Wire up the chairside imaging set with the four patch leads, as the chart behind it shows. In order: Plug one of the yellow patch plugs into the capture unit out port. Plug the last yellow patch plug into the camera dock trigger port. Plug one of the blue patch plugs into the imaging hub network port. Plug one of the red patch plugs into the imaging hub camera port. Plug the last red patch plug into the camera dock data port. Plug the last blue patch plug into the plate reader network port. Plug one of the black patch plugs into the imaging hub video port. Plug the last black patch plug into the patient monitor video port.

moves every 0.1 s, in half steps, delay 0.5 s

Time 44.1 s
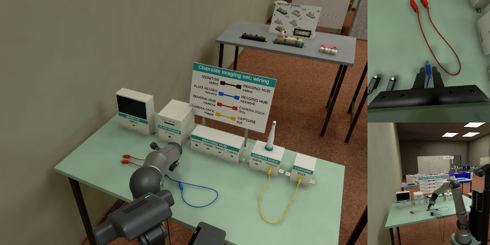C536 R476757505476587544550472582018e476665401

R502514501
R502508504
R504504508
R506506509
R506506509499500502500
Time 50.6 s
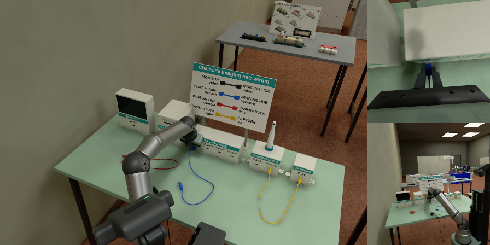C536 R516755545519591538590500456014e460690445

R504502508
R500502500
R500502497
R500502497501500498515
hold
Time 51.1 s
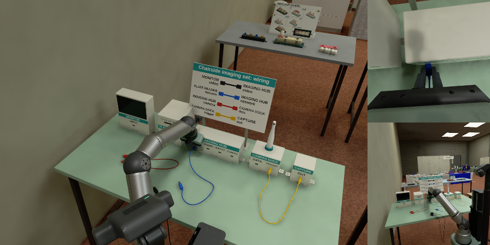C536 R516755545518590539590501456014e461691446

hold
hold
R498498499
R496488495
R493474490
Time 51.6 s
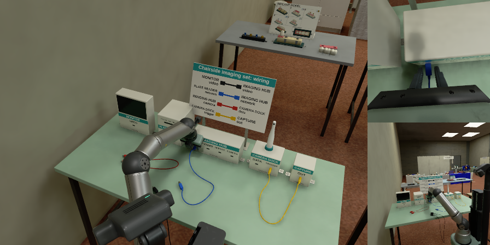C536 R516756545519589541590501456029e460689444

R483458482
R467448477500496500500
R447442474500482500500e488468453
R428446475499466502490e494464448
R418458482497458500500
R413476492497454500500
R413490499500450500500
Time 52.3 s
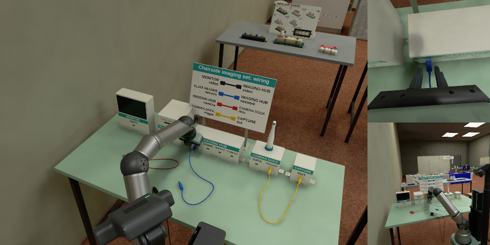C536 R514750543519589541590501456029e459687441

R416496501500448500500
R418500502499448502500
R419502504499448502500
R422500503500446500500
R420502502498446499500
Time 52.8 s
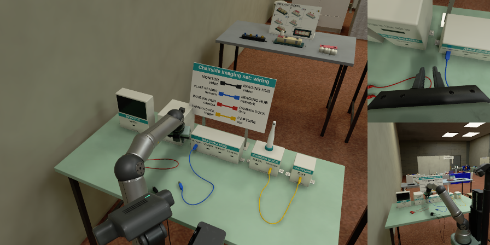C536 R495738538506590544599500486019e458678428

R422502500497448500500
R422502500499448502500
R422502500500448500500
R419506501500448500500
R419514501500448500500
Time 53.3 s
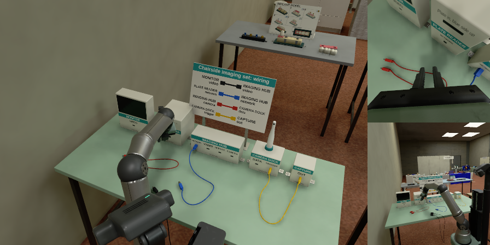C536 R472737538484590541593500536019e461676426

R420526499500450500500e482528534
R421544498500454500500
R428558495500460500500
R447556497500472500500
R464548498500484500500
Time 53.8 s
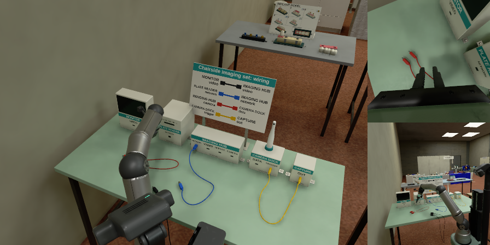C536 R450738538467590527564500577019e461680432

R481528498500492500500
hold
hold
hold
hold
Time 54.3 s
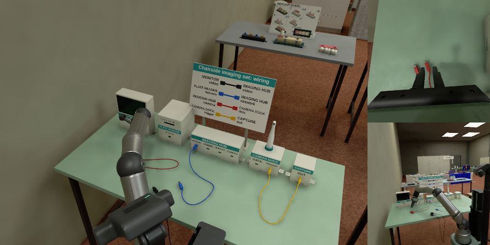C536 R430750537460591512529500596019e456687440

hold
R504508495522492497500
R507514490543484493500
R508514486549482492500
R506518492546482492500
R505516494542484492500
R504518495536486492500
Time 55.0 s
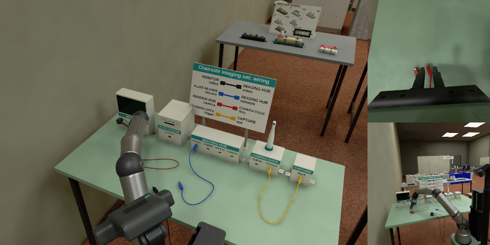C536 R428754537459591511526500597019e455688441

R502518497522492497500
R501516498
R498516499
R499514502
R501508506
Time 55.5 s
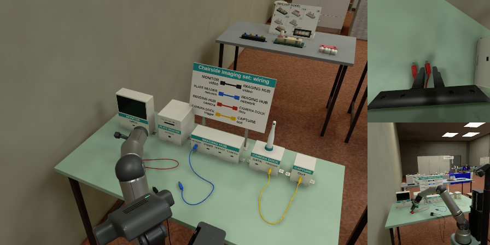C536 R430758535461582541509459591019e459677427

R501506511
R500506513
R500508513496500499500
R500508510484500501500
R500506510472500501496
